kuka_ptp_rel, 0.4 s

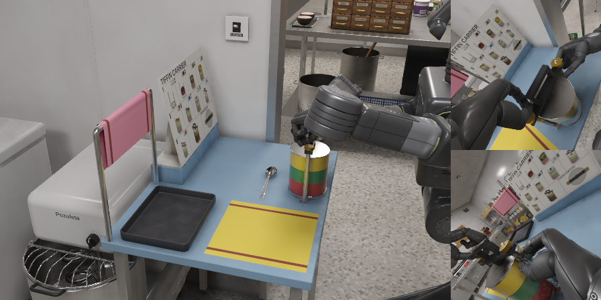R joints -3 55 -17 126 -75 18 -151, 375 -118 956, 0 99 -14, 100 0 0, 6, tips 15 35 124, 24 55 126, 5 57 126, -10 43 55, -22 42 51. L joints 116 33 -103 130 69 -64 75, 375 19 1016, 0 -1 -100, -86 51 -1, 0, tips 24 -50 117, 18 -60 124, 6 -64 125, -10 -43 56, -22 -41 51. Torso joints 279. Base. Camera 235 1314 1642, 26 -85 -45, -96 -29 0

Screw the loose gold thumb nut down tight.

R: PTP_REL {A1 -0.04, A2 -0.01, A3 0.05, A4 0.00, A5 0.05, A6 0.02, A7 -0.05}
R: GRIP(0.0)
L: PTP_REL {A1 -0.01, A2 -0.26, A3 0.06, A4 0.05, A5 -0.07, A6 -0.13, A7 0.31}
L: GRIP(44.6)
L: SET_thumb({thumb_x -7.0, thumb_y 27.4, thumb_z 3.7})
L: SET_index({index_x 2.1, index_y -13.1, index_z 1.4})
L: SET_middle({middle_x -0.7, middle_y -9.7, middle_z -0.2})
L: SET_ring({ring_x 0.3, ring_y 2.1, ring_z 4.9})
L: SET_little({little_x 0.0, little_y 1.2, little_z 5.1})
SET_base({forward 0.0, left -0.3, turn_left -0.03})
